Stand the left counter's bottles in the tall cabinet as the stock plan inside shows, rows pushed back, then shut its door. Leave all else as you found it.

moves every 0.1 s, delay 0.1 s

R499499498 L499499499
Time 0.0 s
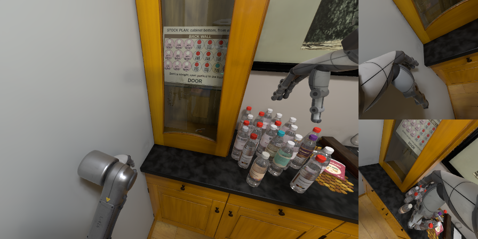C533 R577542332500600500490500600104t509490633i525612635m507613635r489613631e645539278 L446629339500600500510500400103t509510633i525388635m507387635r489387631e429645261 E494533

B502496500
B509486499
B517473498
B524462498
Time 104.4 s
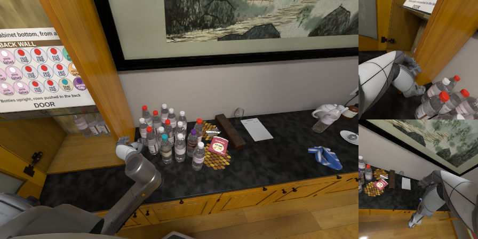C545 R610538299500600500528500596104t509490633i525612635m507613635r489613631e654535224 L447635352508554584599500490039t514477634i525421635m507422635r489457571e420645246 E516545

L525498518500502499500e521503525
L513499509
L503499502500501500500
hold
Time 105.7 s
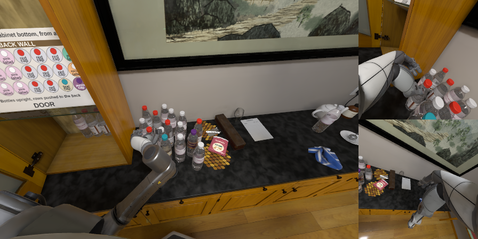C545 R610538299500600500528500596104t509490633i525612635m507613635r489613631e654535224 L459635360510554583599500487039t514477634i525421635m507422635r489457571e429647256 E516545

L499507510
L498515521
L498520526
L498520526t500498500i500502500m500501500e499498517
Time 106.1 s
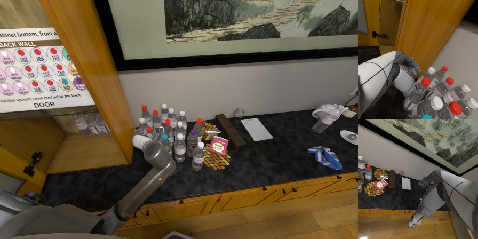C545 R610538299500600500528500596104t509490633i525612635m507613635r489613631e654535224 L458639366510554583599500487039t514477634i525421635m507422635r489457571e429646259 E516545

L498516521t500496500
L498510513t501489498i500505499m500505499r500500498
L499504505t500499500i500501500m500501500r500500499
Lr500500501
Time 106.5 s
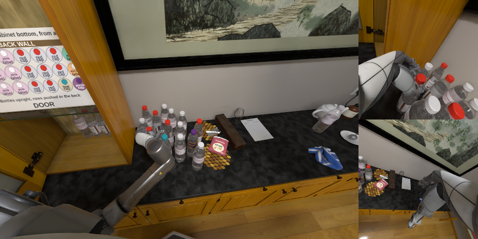C545 R610538299500600500528500596104t509490633i525612635m507613635r489613631e654535223 L458645374510554583599500487030t515471634i525424635m507424635r489457571e429646264 E516545

L498500499t499505501r500500501
Lt500500501i500501500m500501500
Lt501495500i500505500m500505500
Lt501494500i500508500m500509500
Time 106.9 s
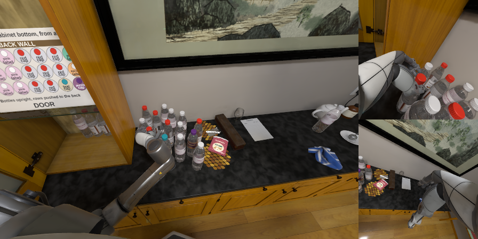C545 R610538299500600500528500596104t509490633i525612635m507613635r489613631e654535224 L458645374510554583599500487034t514474635i525424635m507424635r489457571e429646264 E516545

Lt501494499m500504500
L499499499t500499500i500502500m500505500
Lt500495499i500502500m500501500
Lt501486496i499506498m499505498r500500498
Lt502478493i498511497m499508496r500500497
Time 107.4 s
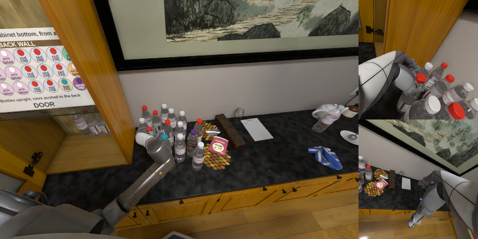C545 R610538299500600500528500596104t509490633i525612635m507613635r489613631e654535224 L458645374510554583599500487025t515471635i526429636m507431635r489457571e429646264 E516545

Lt502476492i498512496m499510496r500500497
L499497499t502477493i498513496r500500497
L499494499t502478493r500500497
L499490499t502478493r500500497
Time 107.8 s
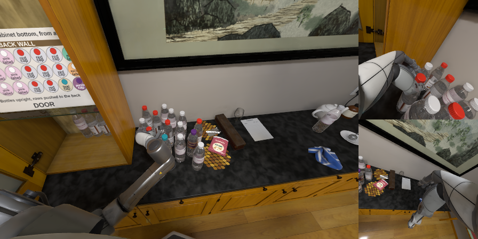C545 R610538299500600500528500596104t509490633i525612635m507613635r489613631e654535223 L458645374510555583599500487022t515469634i525429636m506432635r489457567e429646264 E516545

L499489499t502477493i499513496r500500497
L499492499t502477493r500499497
L499495498t501477493r500499497
Lt501477493r500499497
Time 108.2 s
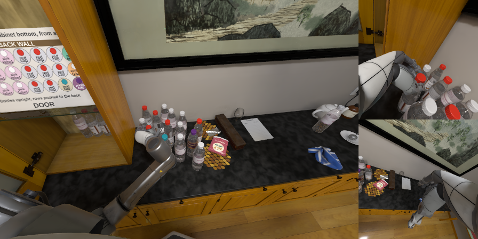C545 R610538299500600500528500596104t509490633i525612635m507613635r489613631e654535223 L458642374510555583599500487022t515469634i526429635m506432635r489456564e430646265 E516545

Lt501477493r500499498
L497499497t501477492r500499498
L491498488500501500500t501477492r500498499
L484498477500502500500t501477493e481499480
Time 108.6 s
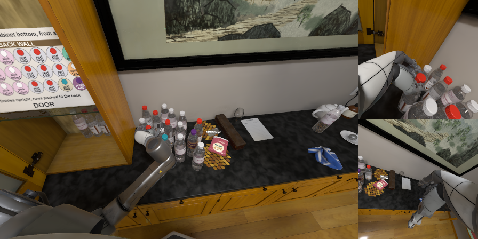C545 R610538299500600500528500596104t509490633i525612635m507613635r489613631e654535223 L458642373511555583599500487022t515469634i526429635m506432635r489455561e430646264 E516545

L476497466501503499500t501478493e471497468
L470497458501504499500t501478493e465494457
L466497455500504500500t501478493m500509496e462490452
L464498456500504500500t501478493e460484450
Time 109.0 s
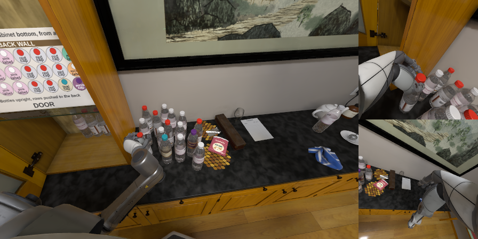C545 R610538299500600500528500596104t509490633i525612635m507613635r489613631e654535223 L448641358515554583598499482022t515469634i526429636m506432635r489453560e418644250 E516545

L461498461501504500500t501478493e457478451
L458497466501504500500t500478493e455472454
L456497476500504500500t500478493e457468463
L456497487500503500500t500478493e460467474
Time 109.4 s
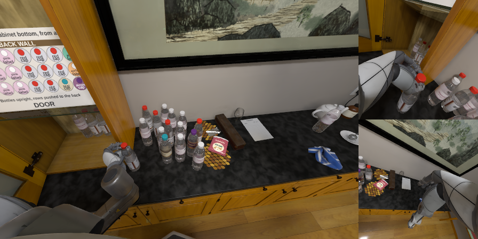C545 R610538299500600500528500596104t509490633i525612635m507613635r489613631e654535224 L431641343521554581597499476022t515469634i526429635m506432635r489453560e400635229 E516545

L457496500501503500500t500478493e463470487
L458495511501503500500t500478493e466473498
L459495522500504500500t500478493e469477510
L459495531500504500500t500478493e471479519
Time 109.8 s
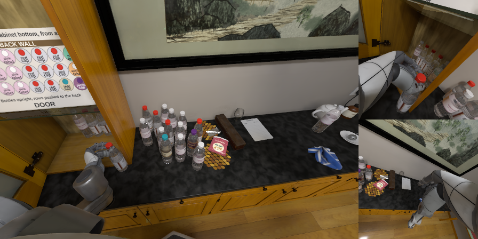C545 R610538299500600500528500596104t509490633i525612635m507613635r489613631e654535224 L414640345525554580596499470022t515469634i526429635m507432635r489453560e383622223 E516545

L462495538500503500500t500478493
L464495542501503500500t500478493e490496527
L467495544501503500500t500478493e494500530
L472495545500502500500t500478493e491496536
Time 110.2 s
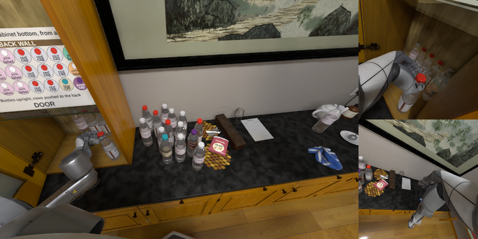C545 R610538299500600500528500596104t509490633i525612635m507613635r489613631e655535224 L398638362531554579593499464022t515469634i526429635m507432635r489453560e374615231 E516545

L480497544500501500500t500478493e493496540
L487498542t500478493e498500540
L495500537501500501500t500478493e503504536
L500501532t500478493e505505533
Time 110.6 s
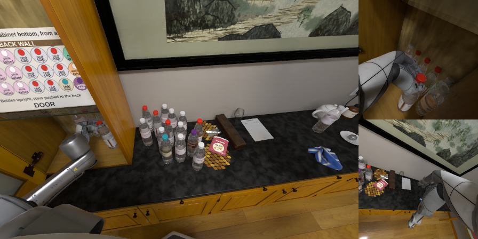C545 R610538299500600500528500596104t509490633i525612635m507613635r489613631e655535223 L390638381533553578593498462022t515469634i526430635m507432635r489453560e371614247 E516545

L502501525t500478493
L502500520t500478493
L502500515t499478493
L501500512t499478493
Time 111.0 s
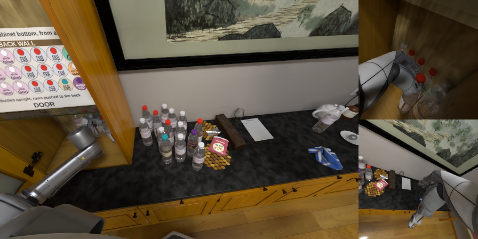C545 R610538299500600500528500596104t509490633i525612635m507613635r489613631e655535223 L391639392532553578593499462022t515469634i526430635m507432635r489453560e373616258 E516545

L501500509t499478493
L501499507t499478493
L500501503t499478493
L500502501500500499500t499483495i499510497m500506498
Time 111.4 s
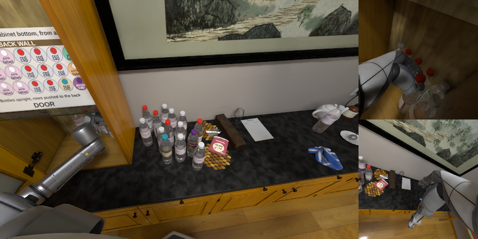C545 R610538299500600500528500596104t509490633i525612635m507613635r489613631e655535223 L391640396532553578593499462022t515469634i526430635m507432635r489453560e375617262 E516545

L500501499t500494498i499503499m500502499
L500500498500500500500t500501500i500499500m500499500
hold
Li500499500m500499500
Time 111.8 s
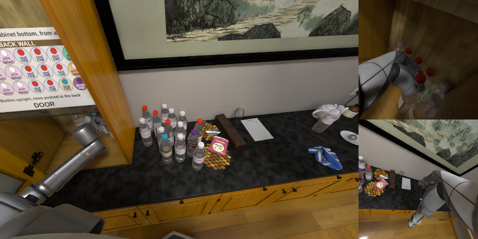C545 R610538299500600500528500596104t509490633i525612635m507613635r489613631e654535224 L391641397533553578593499462025t515471634i526428636m507431635r489453560e375618263 E516545

Lt500500499i500499500m500499500
Lt500502500i500497500m500497500
Lt499506500i500494500m500493500r500501503
Lt499506500i500494500m500492500r500501506
Li500496500
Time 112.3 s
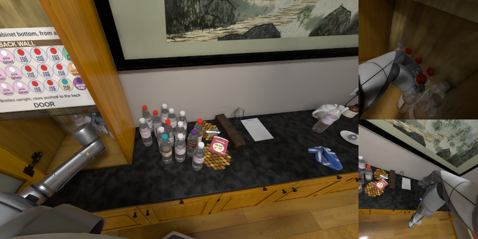C545 R610538299500600500528500596104t509490633i525612635m507613635r489613631e654535224 L391641397533553578593499462031t515474634i526425636m507428635r489453561e375618263 E516545

Lr500501506
Lr500502505
Lr500502504
hold
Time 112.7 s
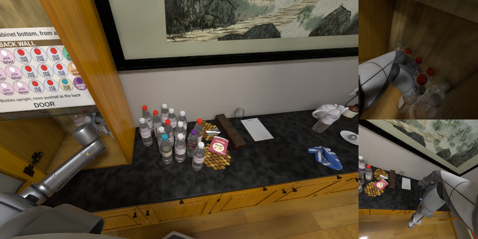C545 R610538299500600500528500596104t509490633i525612635m507613635r489613631e654535224 L391641397533553578593499462040t514478634i526421636m507422635r489455569e375618263 E516545

Lt500499500r500500501
Lr500500501
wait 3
L501499498
hold
hold
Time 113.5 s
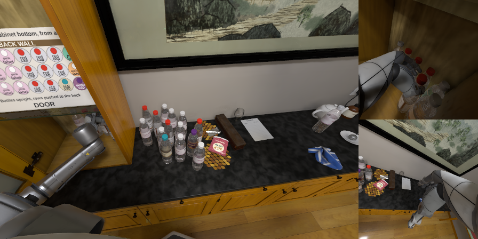C545 R610538299500600500528500596104t509490633i525612635m507613635r489613631e654535224 L391641397533553578593499462039t514477634i526421636m507422635r489456571e375618263 E516545

hold
L499496487e494495492
L499493474500499500500e492494480
L506493461500497500500e496500470
L514495452500496500500e502506464
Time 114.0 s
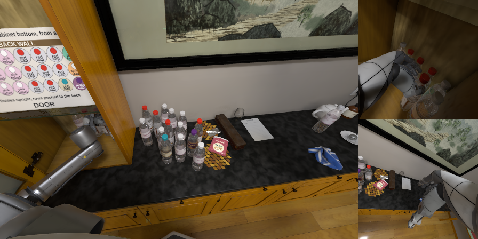C545 R610538299500600500528500596104t509490633i525612635m507613635r489613631e654535223 L391640391532554578593499463039t514477634i526421636m507422635r489456571e373616258 E516545

L521496448500496500500e508509461
L525497448500496500500e512511462
L528499450500495500500e516513464
L529500452500495500500e520514466
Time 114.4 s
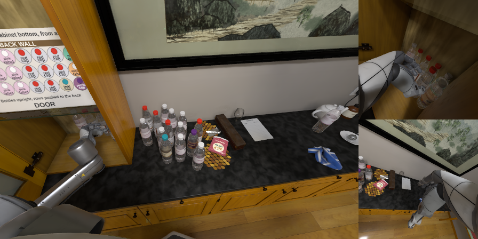C545 R610538299500600500528500596104t509490633i525612635m507613635r489613631e654535224 L398639371527554580595499469039t514477634i526421636m507422635r489456571e376619242 E516545

L533499455500495500500e524515471
L536499459500495500500e528518477
L541498467500495500500e533522486
L545498476500495500500e538526497
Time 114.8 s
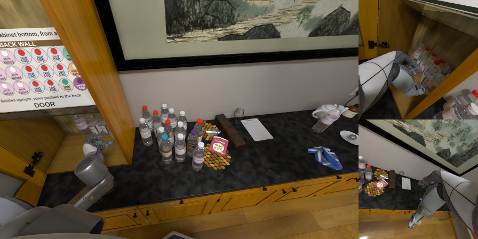C545 R610538299500600500528500596104t509490633i525612635m507613635r489613631e654535224 L412638351520554582597499477039t514477634i526421636m507422635r489456571e386626229 E516545

L547497487500495500500e542528509
L547497497500495500500e544528518
L544496509500496500500e543525529
L538496519500497500500e540521536
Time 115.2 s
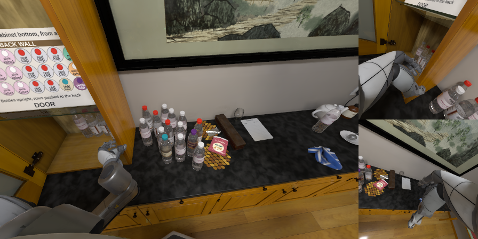C545 R610538299500600500528500596104t509490633i525612635m507613635r489613631e654535224 L431637345513554583599500485039t514477634i526421636m507422635r489456571e403637232 E516545

L531496530e534516543
L524495538500499500500e528511547
L514495545e520506549
L506495548e513501548
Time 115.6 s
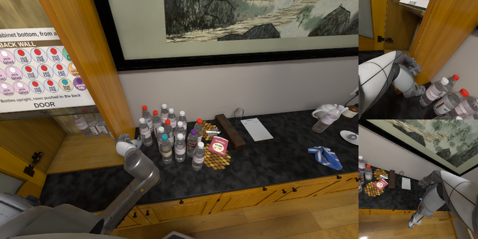C545 R610538299500600500528500596104t509490633i525612635m507613635r489613631e654535224 L445636357509554583599500489039t514477634i526421636m507422635r489456571e418644249 E516545

L500495543500501499500e507498540
L497495533e503497530
L496497517500501500500
hold
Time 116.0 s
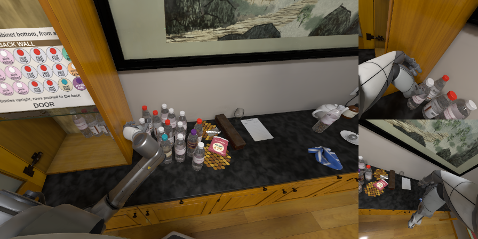C545 R610538299500600500528500596104t509490633i525612635m507613635r489613631e654535223 L446634375510554583599500488039t514477634i526421636m507422635r489456571e422644266 E516545

L498499499
hold
hold
hold
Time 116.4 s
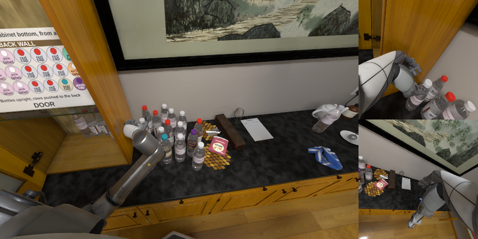C545 R610538299500600500528500596104t509490633i525612635m507613635r489613631e654535224 L446634377510555583599500487039t514477634i526421636m507422635r489456571e422644267 E516545

hold
L497500499
hold
hold
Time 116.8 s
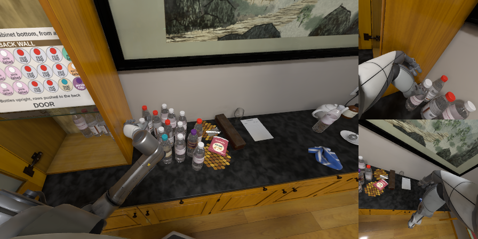C545 R610538299500600500528500596104t509490633i525612635m507613635r489613631e654535223 L446634377510555583599500487039t514477634i526421636m507422635r489456571e421644267 E516545

hold
hold
L499507510
L499516521
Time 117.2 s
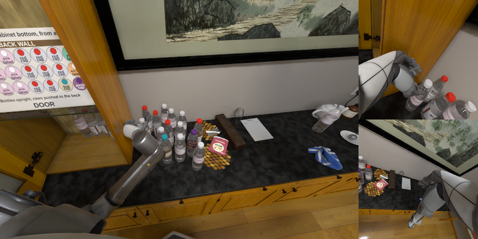C545 R610538299500600500528500596104t509490633i525612635m507613635r489613631e654535224 L446634377510555583599500487039t514477634i526421636m507422635r489456571e421644267 E516545

L499520527
L499520527t500499501i500502500m500501501e502496517
L499516521t500497500m500501500e500496514
L498510513t501490498i499506499m500504499r500500498
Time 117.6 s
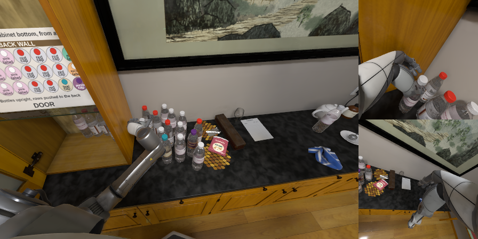C545 R610538299500600500528500596104t509490633i525612635m507613635r489613631e654535223 L446643388510555583599500488038t514477634i526422636m507422635r489456571e423643272 E516545

L499505505t500497500i500502500m500501500r500501500
Lt500502500i499500500r500500501
L499499499t499505501i500498500r500500501
Lt500501500i500502500m500501500
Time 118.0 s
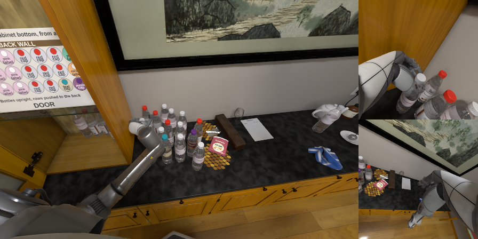C545 R610538299500600500528500596104t509490633i525612635m507613635r489613631e654535223 L446645391510555583599500488033t515474634i525424635m507424635r489457571e423642275 E516545

Lt501495500i500506500m500505500
Lt501491500i500509500m500508500
Lt501495500i500505500m500505500
Lt500501500i500500499m500505500
